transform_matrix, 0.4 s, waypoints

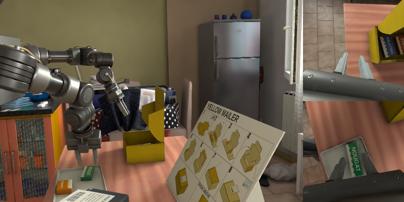R 451 -224 60, 1 44 -90, 100 -1 0, 45. L 592 205 143, 46 -9 -88, -19 -98 0, 30. Base. Camera 600 -1280 420, 8 99 -15, 100 -9 -4
right matrix: 0.010 1.000 0.006 0.451 0.898 -0.012 0.440 -0.224 0.440 0.001 -0.898 0.060; gripper: 0.045
left matrix: 0.867 -0.191 0.459 0.592 -0.169 -0.982 -0.090 0.205 0.468 0.000 -0.884 0.143; gripper: 0.030
base: 0.000 0.000 0.000

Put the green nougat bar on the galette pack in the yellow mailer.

right matrix: 0.011 1.000 0.006 0.450 0.898 -0.012 0.439 -0.225 0.439 0.001 -0.898 0.022
